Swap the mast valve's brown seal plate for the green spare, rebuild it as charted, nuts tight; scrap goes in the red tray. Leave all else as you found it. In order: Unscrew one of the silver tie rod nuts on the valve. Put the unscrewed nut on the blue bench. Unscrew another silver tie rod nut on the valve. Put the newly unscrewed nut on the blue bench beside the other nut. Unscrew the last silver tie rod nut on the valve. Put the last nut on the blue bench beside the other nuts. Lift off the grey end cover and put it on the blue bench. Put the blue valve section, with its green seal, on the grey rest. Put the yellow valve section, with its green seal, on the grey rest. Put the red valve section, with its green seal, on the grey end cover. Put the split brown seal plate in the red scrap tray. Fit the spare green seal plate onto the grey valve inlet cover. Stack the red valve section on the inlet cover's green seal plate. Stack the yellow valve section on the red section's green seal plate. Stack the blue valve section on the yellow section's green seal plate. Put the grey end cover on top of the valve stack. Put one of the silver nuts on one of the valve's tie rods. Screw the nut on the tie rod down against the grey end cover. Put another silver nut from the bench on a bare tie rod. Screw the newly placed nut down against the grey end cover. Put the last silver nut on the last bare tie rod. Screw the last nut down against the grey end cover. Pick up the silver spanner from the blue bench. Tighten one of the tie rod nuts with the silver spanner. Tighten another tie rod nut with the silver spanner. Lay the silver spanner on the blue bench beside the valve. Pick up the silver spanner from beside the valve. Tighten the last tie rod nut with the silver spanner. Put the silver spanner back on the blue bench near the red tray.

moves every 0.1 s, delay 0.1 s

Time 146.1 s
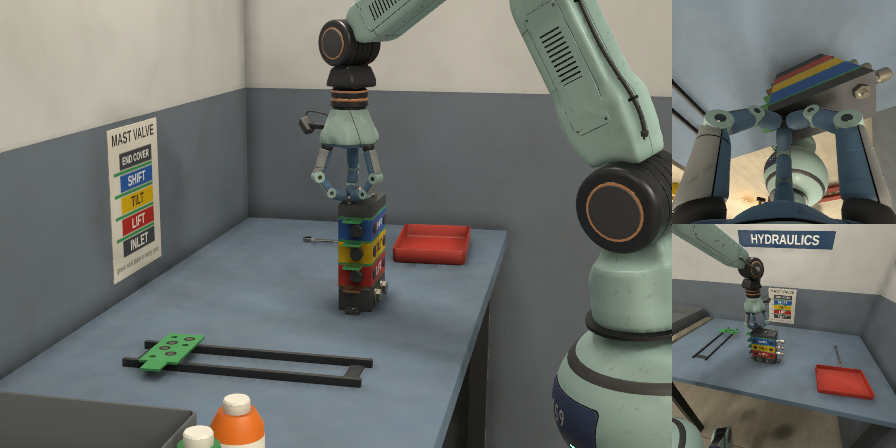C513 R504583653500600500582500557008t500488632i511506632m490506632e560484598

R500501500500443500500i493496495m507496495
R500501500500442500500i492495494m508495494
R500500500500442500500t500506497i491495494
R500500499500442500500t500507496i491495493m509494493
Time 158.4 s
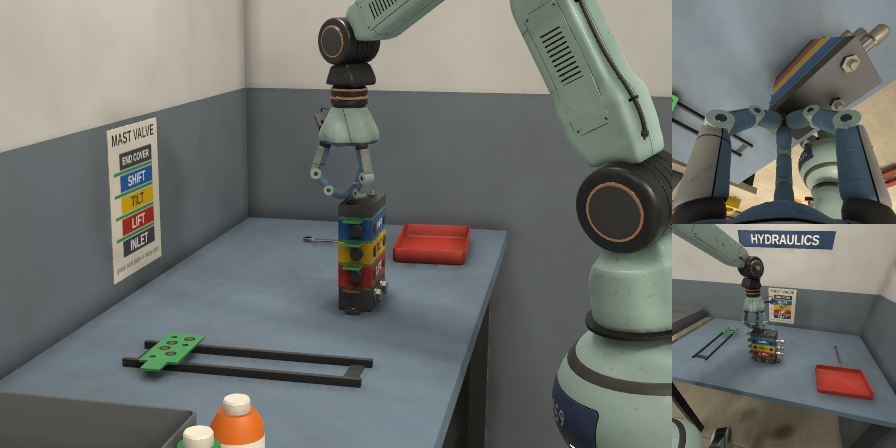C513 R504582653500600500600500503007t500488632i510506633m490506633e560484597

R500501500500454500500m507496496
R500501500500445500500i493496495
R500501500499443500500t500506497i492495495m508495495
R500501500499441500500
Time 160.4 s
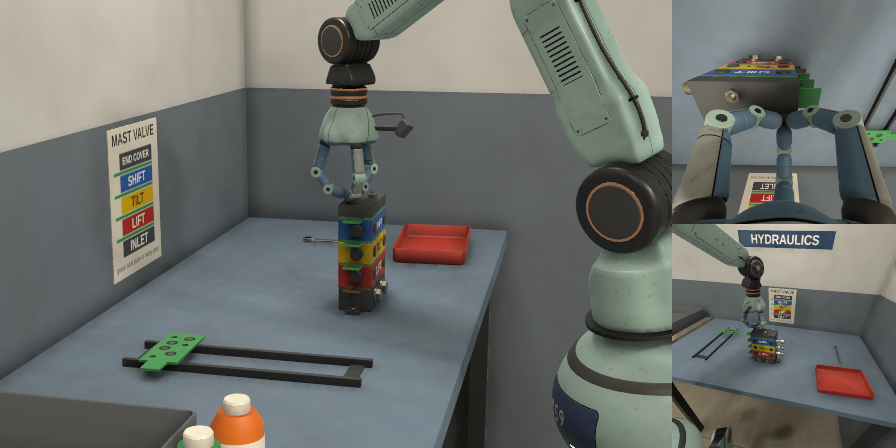C513 R504582653500600500451500413007t500488633i510506633m490506633e561484597

R501501499500443500500t500515489i480489482m519488483
R501501500500443499500
R500501500500447499500
R500499500500466500500
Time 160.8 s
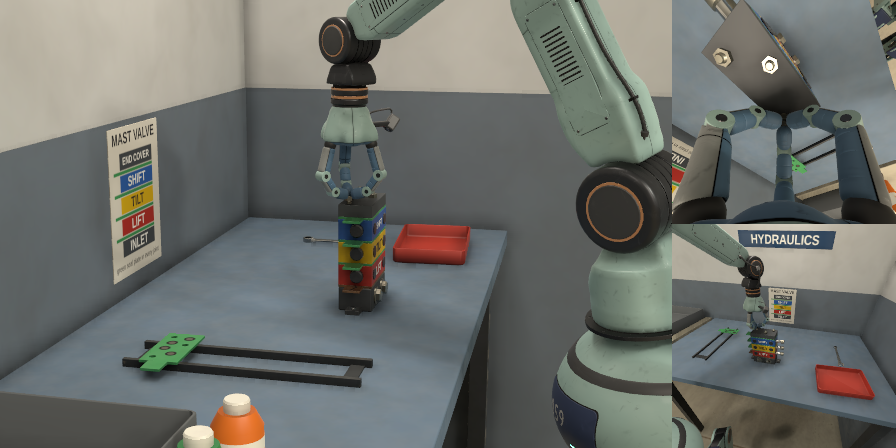C513 R504582653500600500534500406007t500489633i510506633m490506633e560484597

R500497500
R500494500
R500491500500500500500
R500487500
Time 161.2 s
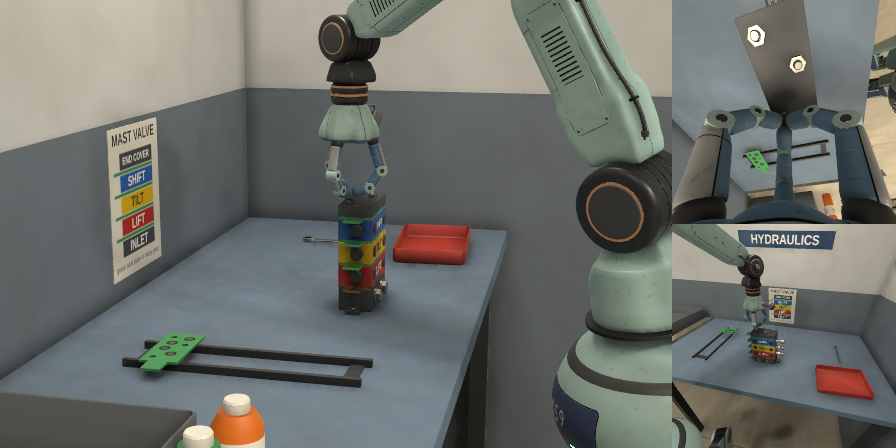C513 R504580653500600500552500415007t500489633i510506633m490506633e561484597

R500484500
R500489500
hold
hold
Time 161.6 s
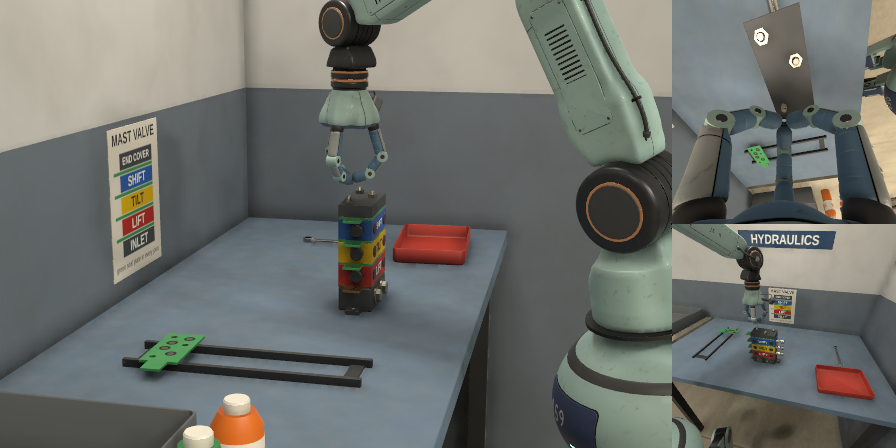C513 R504575653500600500552500415007t500489633i510506633m490506633e563483596

hold
R505500501500509500500
R512500502500519500500
R521500504500532500500
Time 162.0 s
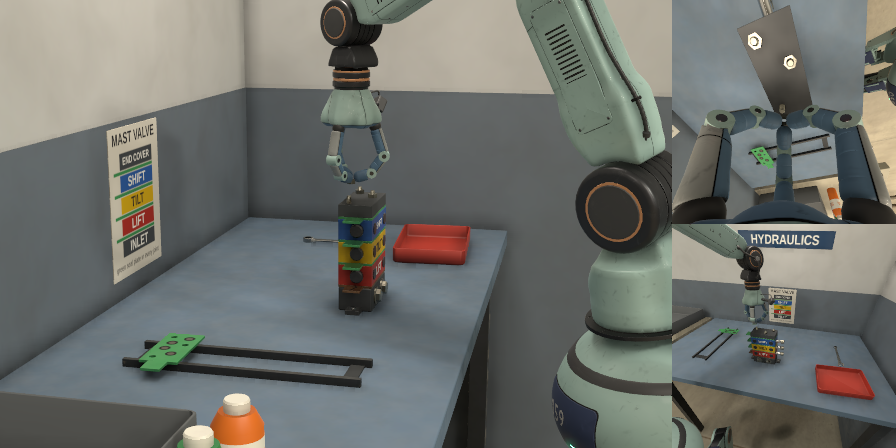C513 R507575654500600500540500408007t500489633i510506633m490506633e564482595

R527500505500543500500
R532500506500551500500
R535500507500555500500
R535500507500555500500
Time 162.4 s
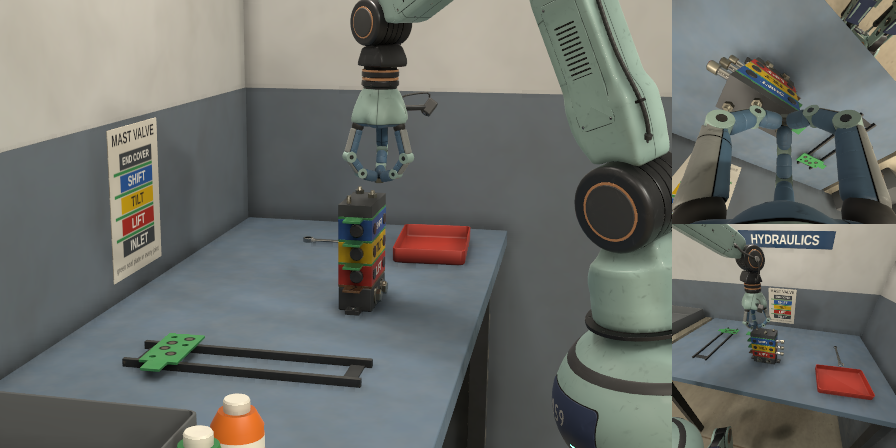C513 R521575657499600500467500406007t500489633i510506633m490506633e569480593

R534501506500555499500
R533505506500555499500
R531511506500556500500
R526528505500556500500
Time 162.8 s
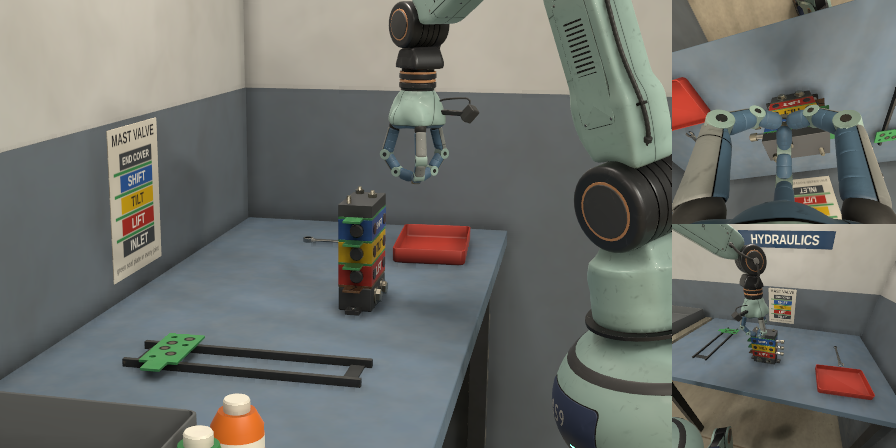C513 R535578660499600500407499463007t500489633i510506633m491506633e573478591

R520544504500554500500
R514555503500551500500
R511557502500547500500
R511557502500545500500
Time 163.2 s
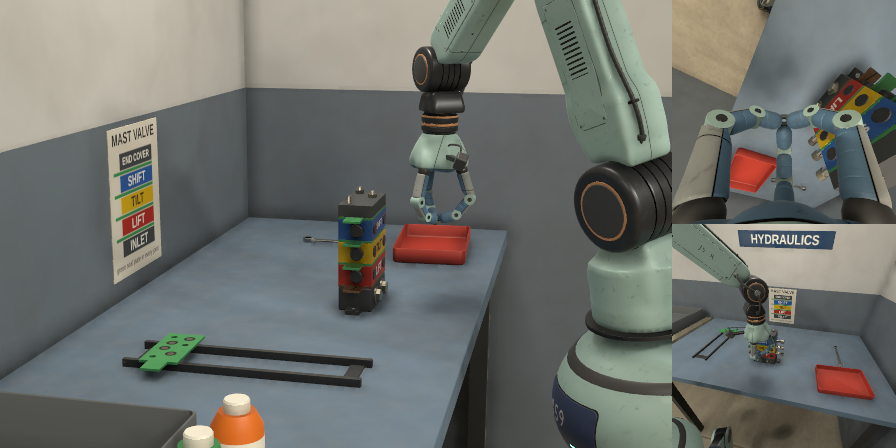C513 R542600661500600500408500539007t500489633i510506633m491506633e569481601

R510552502500542500500
R508543502500533500500
R505533501500523500500
R503525500501514500500
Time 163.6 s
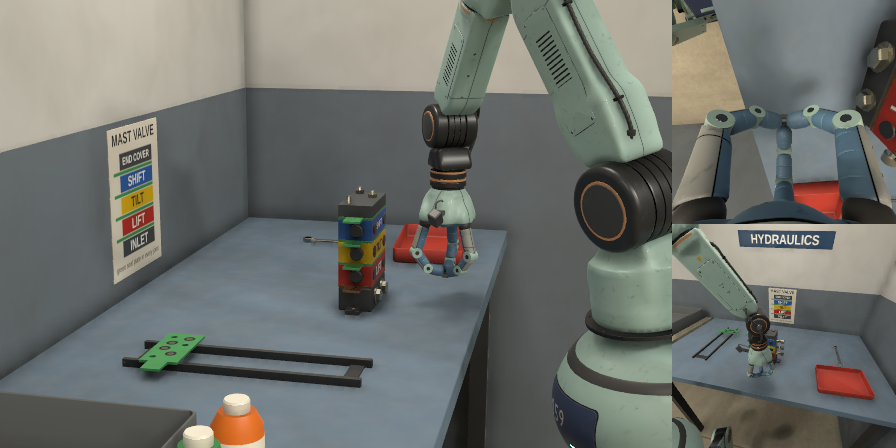C513 R546620662500600499439500579007t500489633i510506633m491506633e562488613

R501519500501505500500
R500516500500501500500
R500514500t500511492i484491487m514490488
R500508500t500504497i494497496m505496496
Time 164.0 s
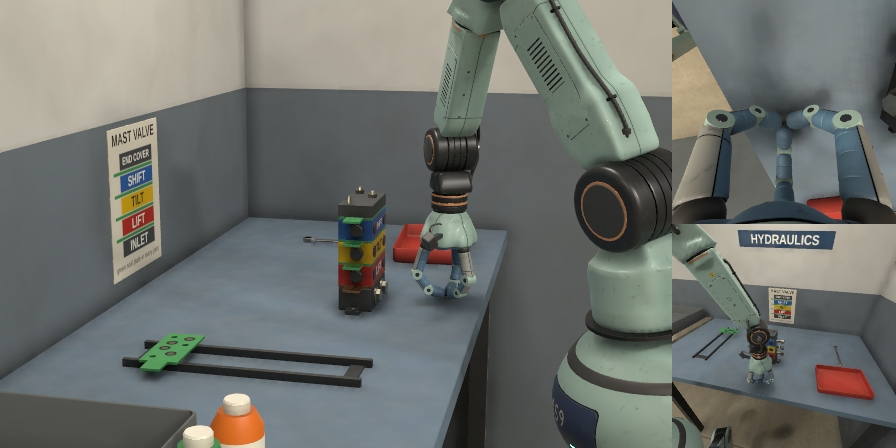C513 R546628662500600500443500582007t500489633i510506633m491506633e559492618

Rt500499500i501501500m499500500
Rt500497500i503502500m497502500
Rt500494500i505503500m495503500
Rt500494500i506503500m493504500
